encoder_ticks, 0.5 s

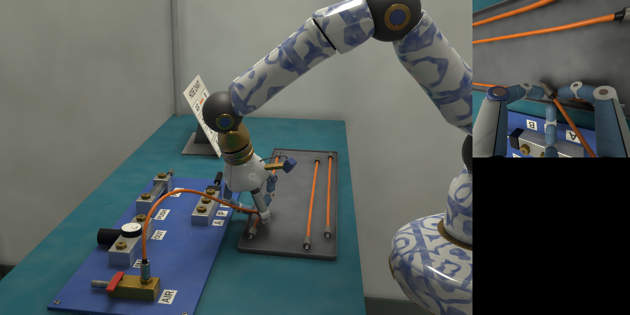R joints -18 36 -11 94 -11 68 -42, 492 3 22, -24 -33 -91, 52 75 -40, 24, tips 0 -20 133, 17 10 132, -17 10 133. Torso joints 434. Base. Camera 385 995 497, 15 -93 -34, -99 -15 0
1845,2455,1921,3114,1920,2824,1572,24,0,-20,133,17,10,132,-17,10,133,434,0,0,2048

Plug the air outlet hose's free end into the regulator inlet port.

1845,2456,1921,3115,1919,2822,1573,12,0,-15,133,13,8,132,-11,6,133,434,0,0,2048
